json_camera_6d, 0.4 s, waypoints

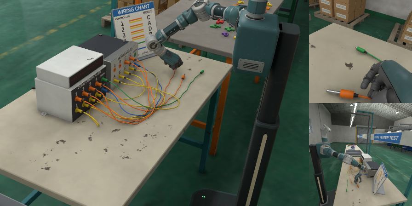R 107 -212 2381, 8 53 85, 95 21 -23, 14, tips 17 27 106, 18 67 108, 6 43 74, -10 40 66, -22 39 60. Base. Camera 1948, 7 -85 -53
{"arm": {"position": [0.107, -0.212, 2.381], "rotation": [0.296, -0.825, 0.482, 0.951, 0.210, -0.225], "gripper": 0.014, "thumb": [0.017, 0.027, 0.106], "index": [0.018, 0.067, 0.108], "middle": [0.006, 0.043, 0.074], "ring": [-0.010, 0.040, 0.066], "little": [-0.022, 0.039, 0.060]}, "base": [0.000, 0.000, 0.000]}

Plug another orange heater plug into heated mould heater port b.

{"arm": {"position": [0.122, -0.195, 2.416], "rotation": [0.230, -0.835, 0.500, 0.972, 0.172, -0.160], "gripper": 0.014, "thumb": [0.017, 0.026, 0.106], "index": [0.018, 0.067, 0.108], "middle": [0.006, 0.044, 0.073], "ring": [-0.010, 0.040, 0.065], "little": [-0.021, 0.039, 0.060]}, "base": [0.000, 0.000, 0.000]}
